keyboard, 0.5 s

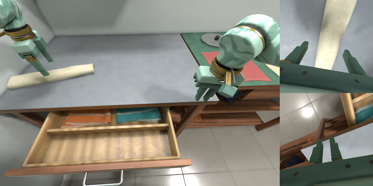R 227 326 235, 0 100 0, -99 0 13, 18. L -399 302 386, 0 100 -1, -29 1 96, 88. Base. Head -3 52. Camera 1157, 0 79 62, 100 0 0

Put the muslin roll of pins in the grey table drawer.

L> a6 f35 w5
